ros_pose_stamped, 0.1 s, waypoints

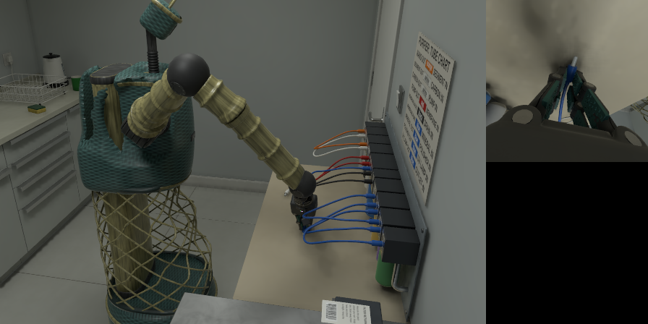R 695 -364 864, 9 46 -88, -98 18 -1, 13. Base. Camera 673 -1686 1688, -14 90 -41, 99 15 0
pose: {position: {x: 0.6950, y: -0.3640, z: 0.8642}, orientation: {x: -0.622, y: 0.745, z: 0.151, w: 0.189}}
gripper: {position: 0.0128}
base: {forward: 0.0000, left: 0.0000, turn_left: 0.000}

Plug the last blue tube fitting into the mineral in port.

pose: {position: {x: 0.6950, y: -0.3640, z: 0.9142}, orientation: {x: -0.666, y: 0.712, z: 0.150, w: 0.167}}
gripper: {position: 0.0004}
base: {forward: 0.0004, left: 0.0000, turn_left: 0.001}
